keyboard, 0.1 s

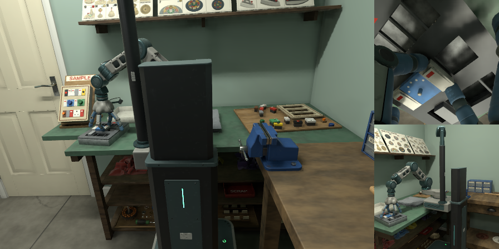R -485 481 1229, -7 100 1, -23 0 -97, 38, tips 0 -28 156, 97 0 156, 0 29 156, -98 0 156. Base. Camera 539, -2 37 93, 100 6 0

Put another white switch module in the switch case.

> x2 thumb 0 -8 3 middle 0 12 5
